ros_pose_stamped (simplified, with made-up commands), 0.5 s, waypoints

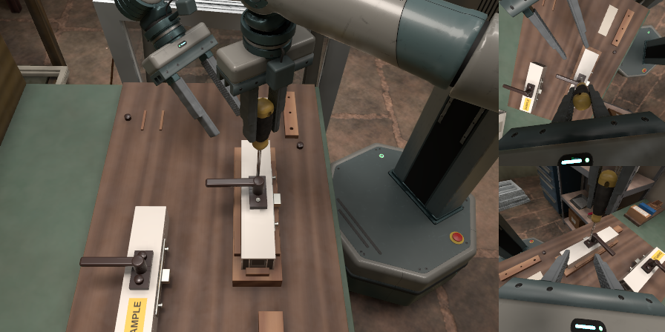R 662 -47 181, -26 70 -67, 94 34 0, 60. L 649 58 257, 0 0 -100, -100 -4 0, 33. Base. Camera 905 453 790, -30 -51 -80, -87 49 2
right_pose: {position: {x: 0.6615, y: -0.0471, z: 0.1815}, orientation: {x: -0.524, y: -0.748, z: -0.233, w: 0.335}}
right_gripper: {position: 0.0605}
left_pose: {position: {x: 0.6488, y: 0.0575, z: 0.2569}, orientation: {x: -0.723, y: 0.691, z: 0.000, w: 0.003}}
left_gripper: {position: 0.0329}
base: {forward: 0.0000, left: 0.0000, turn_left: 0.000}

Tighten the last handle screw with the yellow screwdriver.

right_pose: {position: {x: 0.6616, y: -0.0470, z: 0.1814}, orientation: {x: -0.523, y: -0.748, z: -0.233, w: 0.334}}
left_pose: {position: {x: 0.6488, y: 0.0579, z: 0.2549}, orientation: {x: -0.513, y: 0.858, z: 0.001, w: -0.002}}
left_gripper: {position: 0.0226}
